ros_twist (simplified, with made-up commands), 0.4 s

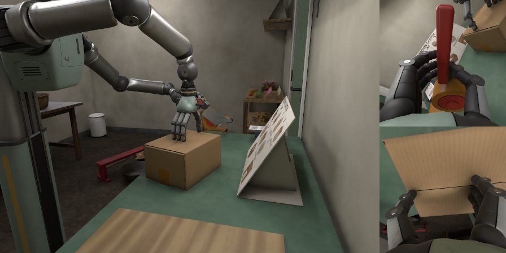R 571 -83 150, -1 -1 -100, -65 -76 1, 111, tips 0 -65 144, 23 63 147, 0 63 146, -23 63 147. L 643 200 213, 46 -89 -4, -55 -25 -80, 16, tips 0 18 144, 23 -17 147, 0 -16 146, -23 -14 147. Base. Camera 520 -1016 427, 5 96 -26, 100 -6 -3

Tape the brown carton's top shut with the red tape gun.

right_twist: {linear: {x: 0.000, y: 0.000, z: 0.000}, angular: {x: 0.00, y: 0.00, z: 0.00}}
right_gripper: {position: 0.110}
right_thumb: {thumb_x: 0.000, thumb_y: 0.000, thumb_z: 0.000}
right_index: {index_x: 0.000, index_y: 0.000, index_z: 0.000}
right_middle: {middle_x: 0.000, middle_y: 0.000, middle_z: 0.000}
right_ring: {ring_x: 0.000, ring_y: 0.000, ring_z: 0.000}
left_twist: {linear: {x: -0.002, y: -0.003, z: 0.024}, angular: {x: -0.10, y: 0.09, z: 0.03}}
left_gripper: {position: 0.001}
left_thumb: {thumb_x: 0.000, thumb_y: 0.000, thumb_z: 0.000}
left_index: {index_x: 0.000, index_y: 0.000, index_z: 0.000}
left_middle: {middle_x: 0.000, middle_y: 0.000, middle_z: 0.000}
left_ring: {ring_x: 0.000, ring_y: 0.000, ring_z: 0.000}
cmd_vel: {linear: {x: 0.000, y: 0.000}, angular: {z: 0.000}}
